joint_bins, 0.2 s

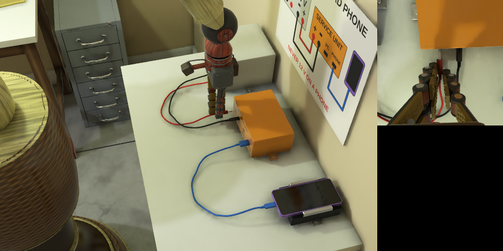R joints 5 29 31 90 0 30 2, 600 -46 47, 0 0 -100, -12 -99 0, 8. Torso joints 260. Camera 263 -816 921, 21 64 -74, 94 -35 -3

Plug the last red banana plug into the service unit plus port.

129 130 127 125 128 130 125 0 128
